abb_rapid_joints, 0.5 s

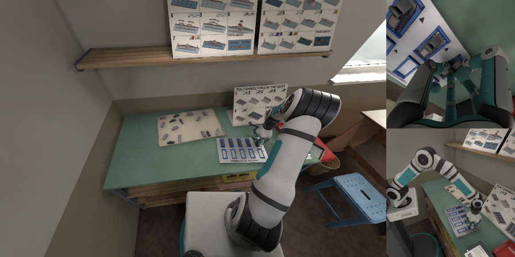R joints 29 42 96 0 45 61, 545 -269 31, -5 3 -100, -1 -100 -3, 12, tips 0 -15 147, 25 -8 108, 8 10 146, -7 11 147, -25 -9 108. Torso joints 652. Base. Camera 20 186 794, 64 1 -77, 1 -100 0
MoveAbsJ [29.1,42.0,95.6,0.0,45.4,61.3], vmax, fine, tool0;
g_MoveTo 11.8;
Set_thumb [0.0,-15.5,146.7];
Set_index [25.3,-8.1,108.2];
Set_middle [8.0,10.3,145.6];
Set_ring [-7.1,11.1,146.6];
Set_little [-25.4,-8.7,108.3];
Set_torso [652.1];
Set_base [0.0,0.0,0.0];

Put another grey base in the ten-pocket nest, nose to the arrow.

g_MoveTo 30.8;
Set_thumb [0.0,-27.3,144.0];
Set_index [25.4,-8.1,108.1];
Set_middle [13.0,17.3,145.6];
Set_ring [-12.1,18.1,146.6];
Set_little [-25.6,-8.5,109.0];
Set_base [0.0,-0.1,0.0];
